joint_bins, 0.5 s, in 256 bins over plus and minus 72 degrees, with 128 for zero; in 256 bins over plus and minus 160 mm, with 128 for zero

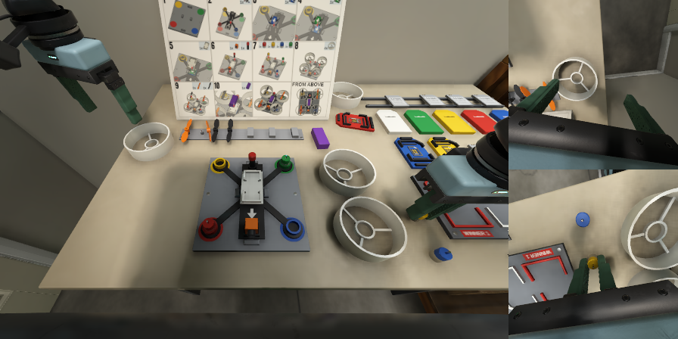R joints 132 72 -82 137 -78 98 -114, 367 -292 24, 0 1 -100, 0 100 1, 16. L joints 148 48 -98 92 106 -99 24, 550 291 101, 0 0 -100, 34 94 0, 110. Torso joints 275. Base. Head 0 52. Camera 228 0 319, 62 0 -79, 0 -100 0

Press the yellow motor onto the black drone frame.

137 126 130 125 138 134 129 1 128 128 128 128 128 128 128 254 129 128 128 128 128 128
